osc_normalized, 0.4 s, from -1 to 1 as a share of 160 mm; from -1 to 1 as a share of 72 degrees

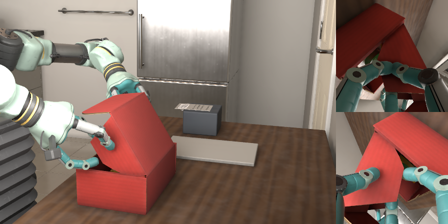R 485 -15 909, 48 66 -57, -86 25 -44, 39, tips 0 -28 147, 23 13 147, -24 14 146. L 465 207 911, 66 -52 -54, 75 46 48, 2, tips 0 6 146, 7 -2 146, -12 -8 150. Base. Camera 927 -748 1205, -36 90 -25, 93 38 2

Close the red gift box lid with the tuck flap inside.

[-0.274, -0.174, 0.236, -0.089, 0.307, -0.075, 0.46, 0.000, 0.000, 0.000, 0.000, 0.000, 0.000, 0.000, 0.000, 0.000, 0.000, 0.000, 0.000, 0.000, 0.000, 0.000, 1.00, 0.000, 0.000, 0.000, 0.000, 0.000, 0.000, 0.000, 0.000, 0.000, 0.000, 0.000, 0.000]
